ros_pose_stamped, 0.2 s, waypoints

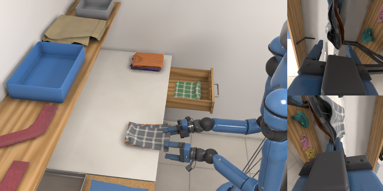R 559 -36 779, 91 33 -24, 22 8 97, 11. L 520 78 765, 99 1 -14, -14 0 -99, 77. Base. Camera 274 1297 2083, 23 -75 -62, -95 -31 2
right_pose: {position: {x: 0.5594, y: -0.0359, z: 0.7791}, orientation: {x: 0.451, y: 0.644, z: 0.506, w: 0.355}}
right_gripper: {position: 0.0106}
left_pose: {position: {x: 0.5202, y: 0.0779, z: 0.7647}, orientation: {x: -0.535, y: 0.532, z: -0.461, w: 0.467}}
left_gripper: {position: 0.0769}
base: {forward: 0.0000, left: 0.0000, turn_left: 0.000}

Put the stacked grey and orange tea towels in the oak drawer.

right_pose: {position: {x: 0.5594, y: -0.0360, z: 0.7791}, orientation: {x: 0.451, y: 0.644, z: 0.506, w: 0.355}}
right_gripper: {position: 0.0000}
left_pose: {position: {x: 0.5349, y: 0.0786, z: 0.7643}, orientation: {x: -0.535, y: 0.532, z: -0.460, w: 0.467}}
base: {forward: -0.0002, left: -0.0001, turn_left: 0.000}
